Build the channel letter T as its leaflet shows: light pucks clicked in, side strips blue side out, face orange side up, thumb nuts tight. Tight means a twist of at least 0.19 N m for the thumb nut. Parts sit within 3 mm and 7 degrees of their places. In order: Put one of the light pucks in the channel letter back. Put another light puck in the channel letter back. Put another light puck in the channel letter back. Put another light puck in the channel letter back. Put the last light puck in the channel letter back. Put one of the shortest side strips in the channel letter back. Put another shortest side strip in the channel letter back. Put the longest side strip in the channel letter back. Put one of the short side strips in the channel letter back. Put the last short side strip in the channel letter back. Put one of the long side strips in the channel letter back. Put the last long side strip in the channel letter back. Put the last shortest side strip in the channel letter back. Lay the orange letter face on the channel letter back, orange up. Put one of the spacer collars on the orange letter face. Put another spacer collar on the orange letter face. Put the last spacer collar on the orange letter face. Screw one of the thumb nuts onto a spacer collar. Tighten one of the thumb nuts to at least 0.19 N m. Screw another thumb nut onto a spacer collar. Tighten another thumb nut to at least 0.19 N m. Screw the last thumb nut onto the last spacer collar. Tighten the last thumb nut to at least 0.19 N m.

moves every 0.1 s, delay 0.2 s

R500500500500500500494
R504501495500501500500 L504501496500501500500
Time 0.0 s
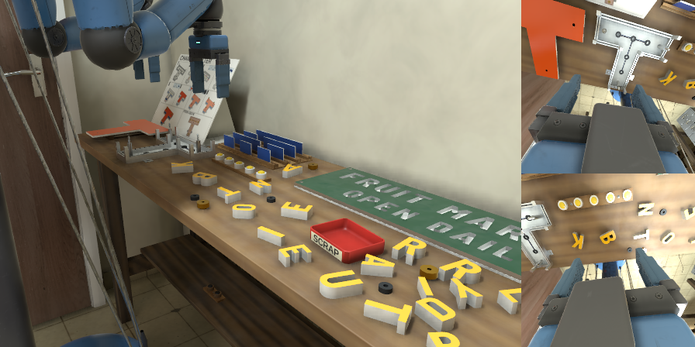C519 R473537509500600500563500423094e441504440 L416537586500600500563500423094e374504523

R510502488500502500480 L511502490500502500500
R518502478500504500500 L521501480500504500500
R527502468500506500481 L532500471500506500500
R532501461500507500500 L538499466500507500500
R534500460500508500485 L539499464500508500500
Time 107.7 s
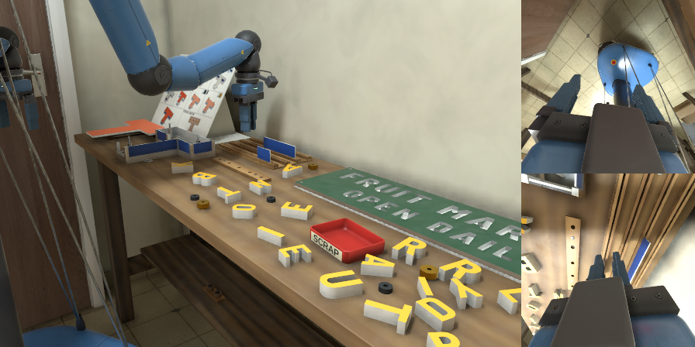C519 R500570557500600500561500580022e447521501 L332566552500600500595500468094e307520477

R529512499500514500500
R513512500500507499500
R503508500
hold
hold
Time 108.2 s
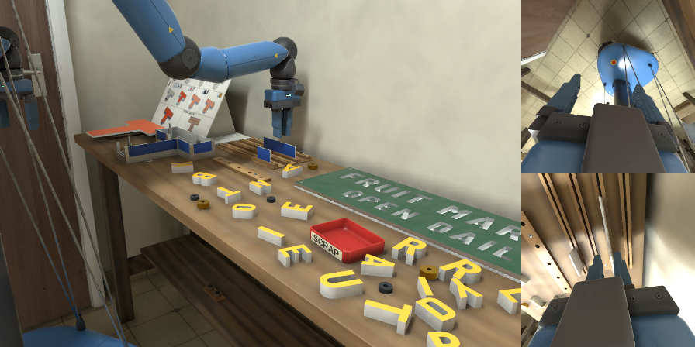C519 R517575557499600500581501559022e457515505 L332566552500600500595500468094e307520477

hold
R497503506
R495507510
R495512510
R496515508
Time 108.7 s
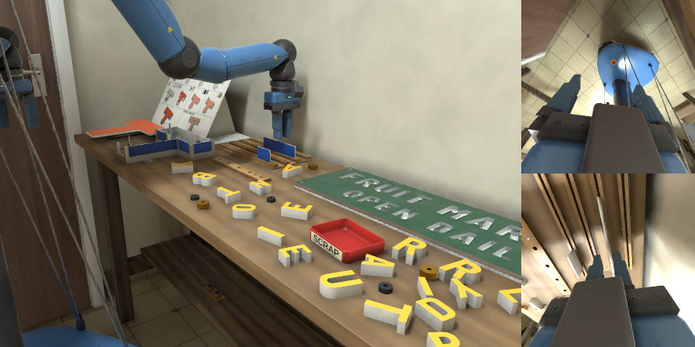C519 R516577559500600500581500559022e456515506 L332566552500600500595500468094e307520478

R497513505
R499510502
hold
R500501499
hold
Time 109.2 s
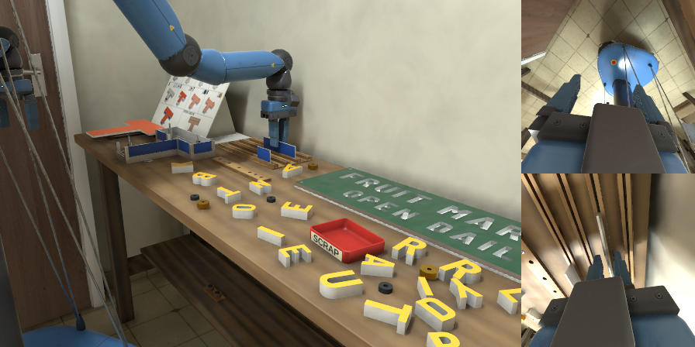C519 R515583561500600500581500559022e457514508 L332566552500600500595500468094e307520478

R500500499500500500478
R500500500
hold
hold
hold
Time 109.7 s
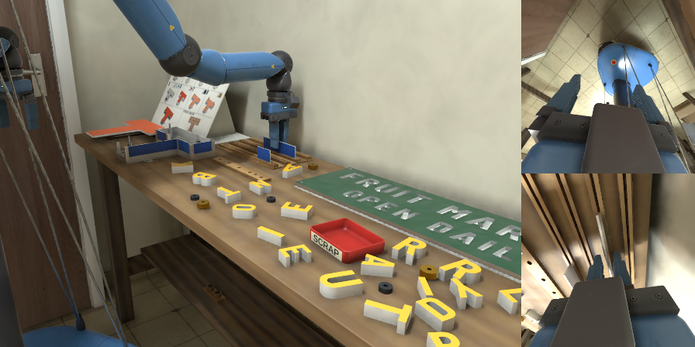C519 R515583561500600500581500559006e456514507 L332566552500600500595500468094e307520478

hold
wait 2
R500494500
R500486500
R499474500
R496464500500502500500
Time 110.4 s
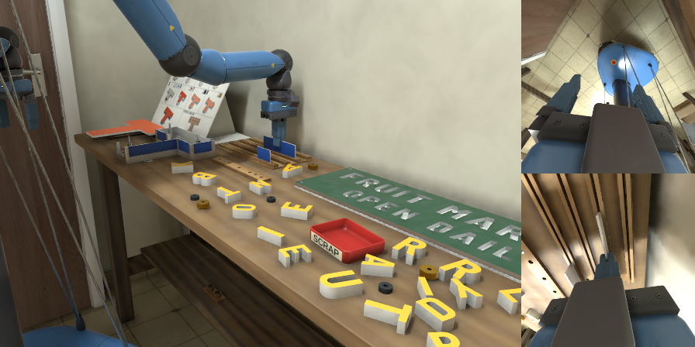C519 R515579561500600500581500559001e456514507 L332566552500600500595500468094e307520478

R483465502500508500500
R468474504500514500500
R451486506500521501500
R440495508500526501500
R435500508499528501500
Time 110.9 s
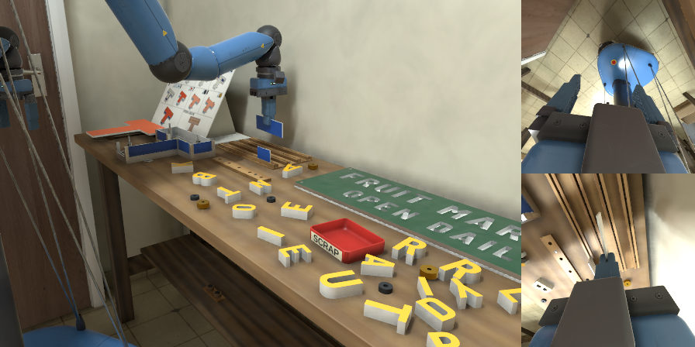C519 R502565563501600501591499541001e448519504 L332566552500600500595500468094e307520478

R435501508499529501500
R435500508500529501500
R435500508500529501500
R435501508500529500500
R434501508500529500500
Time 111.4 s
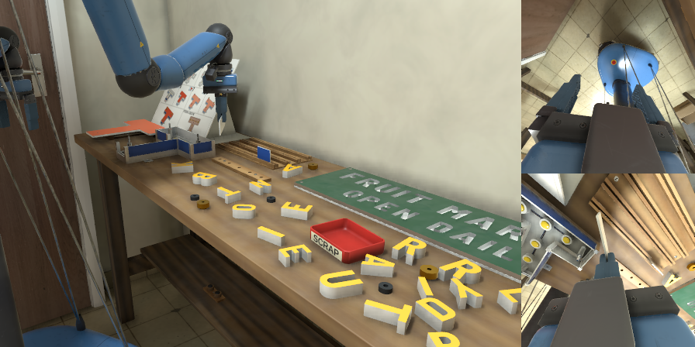C519 R466565567500600500599500489001e431525498 L332566552500600500595500468094e307520478

R434500508500529501500
R435500508501529501500
R435500509501529501500
R437501508500528501500
R446506507500523501500
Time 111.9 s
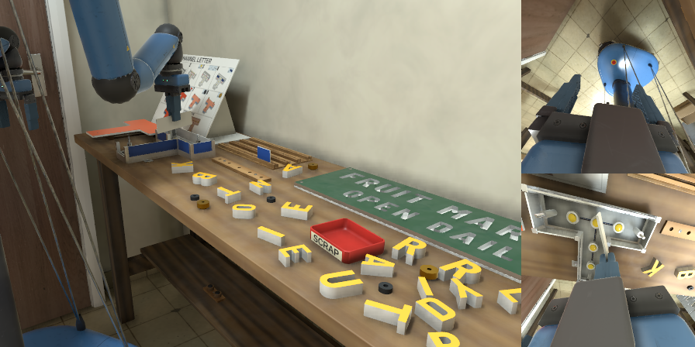C519 R428565572501600500576500435001e421527495 L332566552500600500595500468094e307520478

R459512505500518501500
R477514503500511501500
R491512501
R498507500
hold
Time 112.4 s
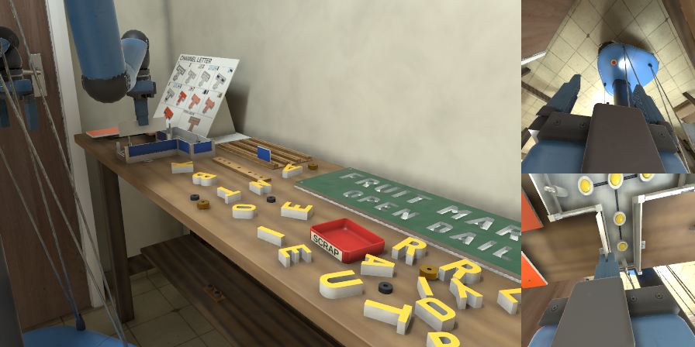C519 R413570573500600500559500419001e417527495 L332566552500600500595500468094e307520478

hold
hold
R500501501
R500504501
R500508500
R500512499
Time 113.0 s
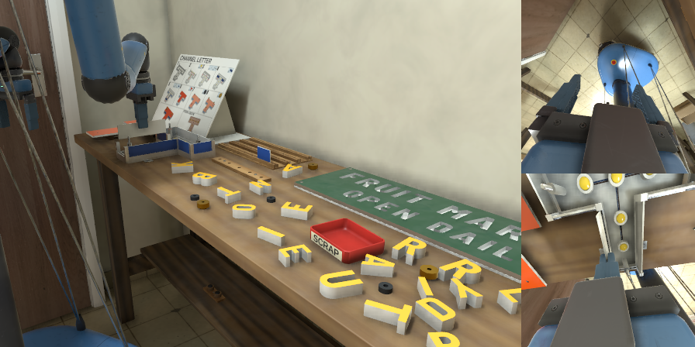C519 R413571574500600500559500419001e417527495 L332566552500600500595500468094e307520478

R500516500
R500519500
R500517500
R500512500
R500509500
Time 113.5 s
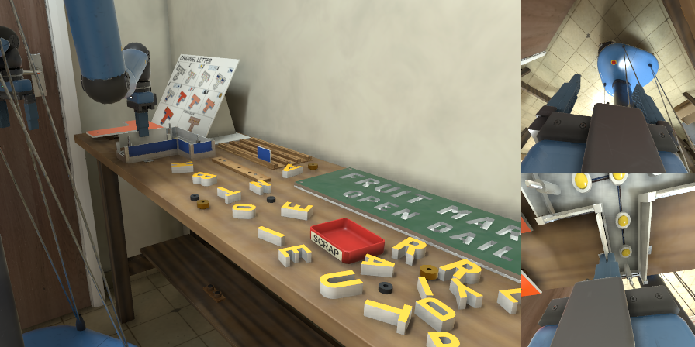C519 R413579573500600500559500419001e417527494 L332566552500600500595500468094e307520478

R500507500
hold
R500501500
hold
hold
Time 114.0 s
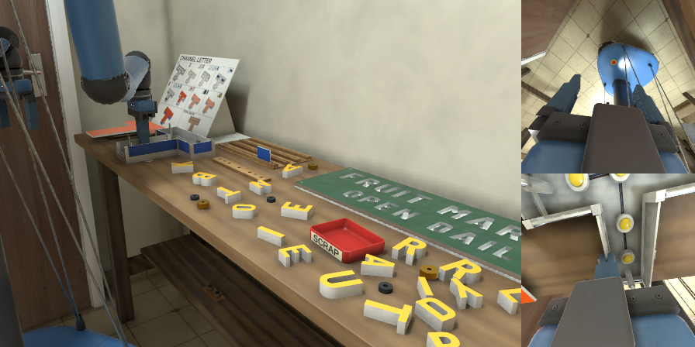C519 R413583573500600500559500419001e418527494 L332566552500600500595500468094e307520478

R500501500500500500510
R500501500500500500508
hold
hold
hold
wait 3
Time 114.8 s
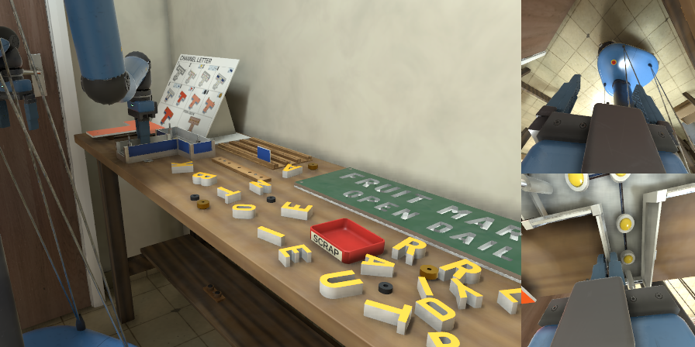C519 R413583574500600500559500419009e418527494 L332566552500600500595500468094e307520478

R500492500
R501483500
R504473499500498500500
R510468496500495500505
R526475491500487500500
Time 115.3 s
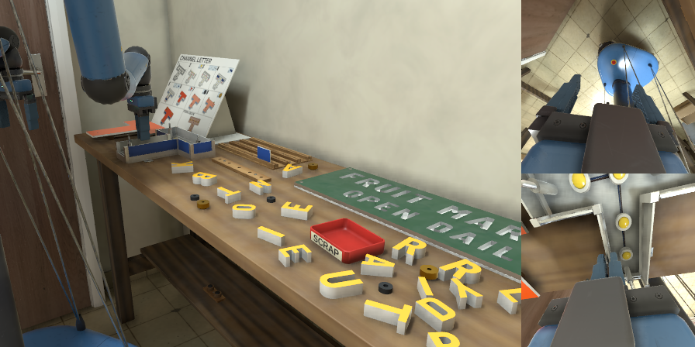C519 R414574573500600500561500421009e418527494 L332566552500600500595500468094e307520478

R543486485500479500504
R554495481500474500500
R559499479500471499500
R561501478499469499500
R561502478499469499503
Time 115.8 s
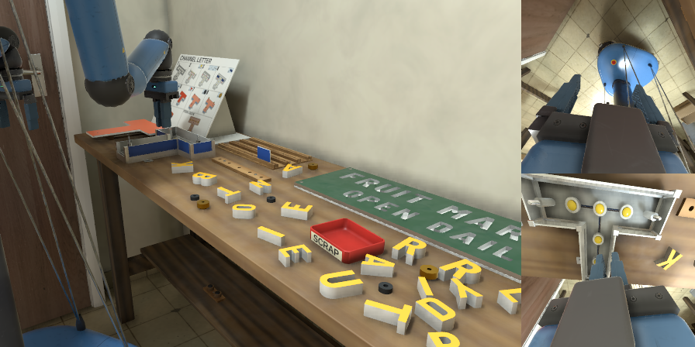C519 R437569565499600501586501449013e422528489 L332566552500600500595500468094e307520478

R561502479500469499500
R561501479500469499505
R562501479500470499500
R561501479500470499505
R561502478499469499500
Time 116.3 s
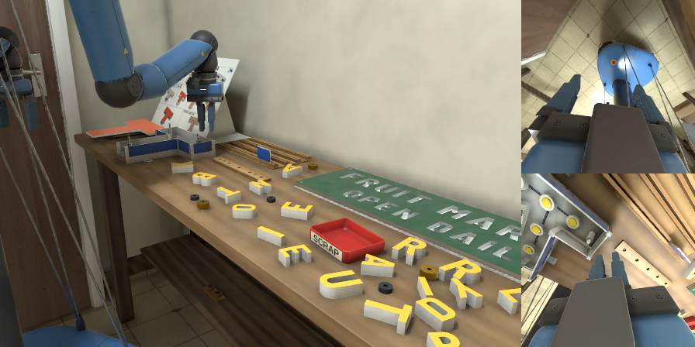C519 R473569553499600501599500511021e429528488 L332566552500600500595500468094e307520477

R561502479499470499500
R555506481500473499500
R545510484500478499500
R528512490500486499500
R513512496500493499500
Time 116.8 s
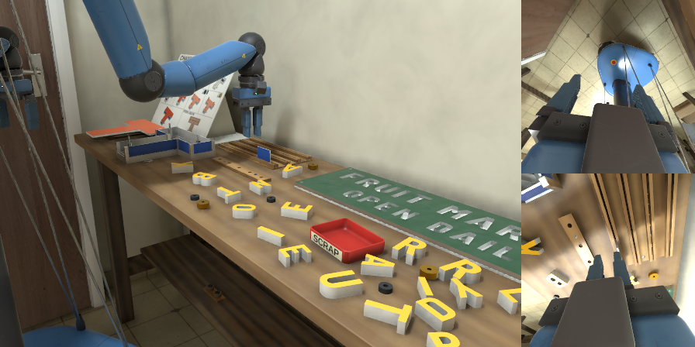C519 R500572543500600500584500554021e441525491 L332566552500600500595500468094e307520477

R504508499
hold
hold
hold
R500505500
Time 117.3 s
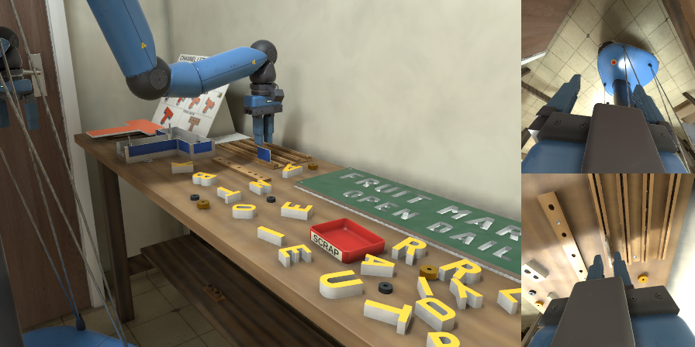C519 R503575542500600500581500559021e442525492 L332566552500600500595500468094e307520478

R500510501
R500513501
R501514501
R500512500
R500508500
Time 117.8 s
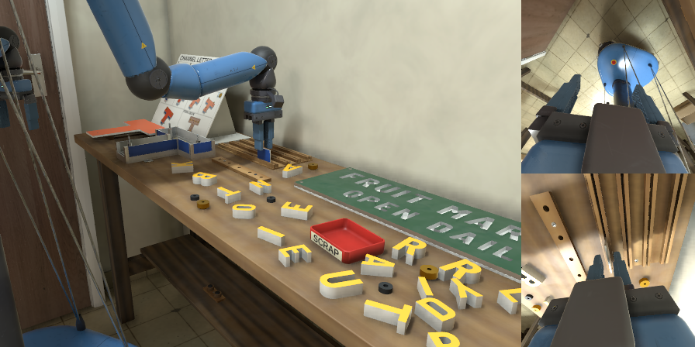C519 R504581543500600500581500559021e442525492 L332566552500600500595500468094e307520478

R500504500
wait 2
R500499499500500500479
hold
R500500500
hold
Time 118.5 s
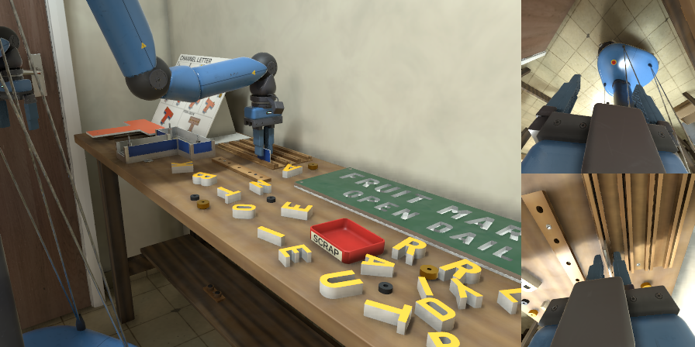C519 R504583542500600500581500559021e442525491 L332566552500600500595500468094e307520478

hold
hold
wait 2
R500494500
R499486500
R499474500
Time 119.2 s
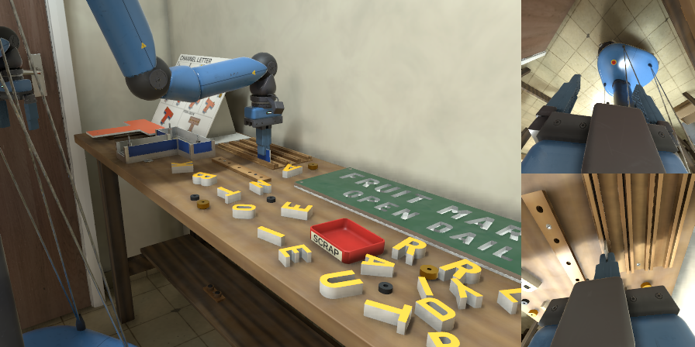C519 R504582542500600500581500559001e442525491 L332566552500600500595500468094e307520478

R496464500
R483466502
R468474504
R452486506
R440495508
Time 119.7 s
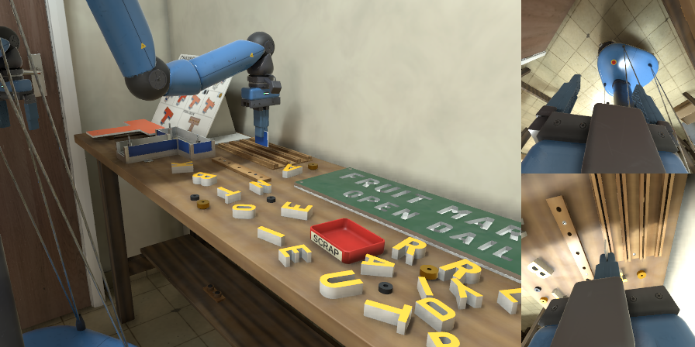C519 R499568543501600501581499559001e438526491 L332566552500600500595500468094e307520478

R435500508
R435501508
R435501508
R435500508
R434500508
